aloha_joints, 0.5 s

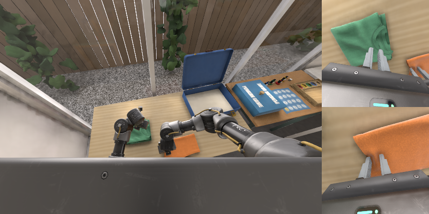R joints 47 3 -111 89 -69 -44 163, 264 -42 18, 1 -4 -100, 24 -97 4, 23. L joints 0 -6 -6 105 -46 -102 33, 407 139 118, 14 3 -99, -31 -95 -7, 14. Torso joints 938. Base. Head 0 58. Camera 118 0 839, 53 0 -85, 0 -100 0
[0.003, -0.110, -0.112, 1.840, -0.811, -1.778, 0.579, 0.13, 0.813, 0.046, -1.936, 1.550, -1.200, -0.763, 2.847, 0.21, 0.938, 0.000, 0.000, 0.000, -0.001, 1.013]

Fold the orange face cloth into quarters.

[0.004, -0.110, -0.111, 1.840, -0.810, -1.779, 0.578, 0.13, 0.811, 0.042, -1.938, 1.539, -1.214, -0.761, 2.855, 0.21, 0.938, 0.000, 0.000, 0.000, -0.002, 1.012]
